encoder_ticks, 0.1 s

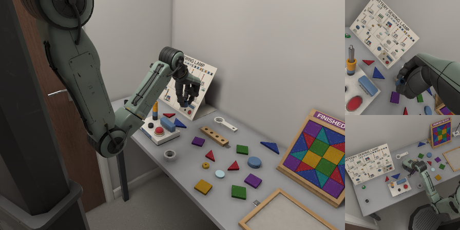R joints 17 3 128 4 -94 -5, 531 -102 200, 0 -1 -100, 98 -18 0, 16, tips 19 36 148, 31 70 151, 8 72 150, -14 52 68. Torso joints 785. Base. Camera -281 -465 704, 74 39 -54, 47 -88 2
2238,2078,3507,2088,981,1989,16,19,36,148,31,70,151,8,72,150,-14,52,68,785,0,0,2048

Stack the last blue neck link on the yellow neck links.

2163,2096,3526,2083,943,2007,1,22,50,145,29,61,147,7,67,147,-14,52,68,785,0,0,2048
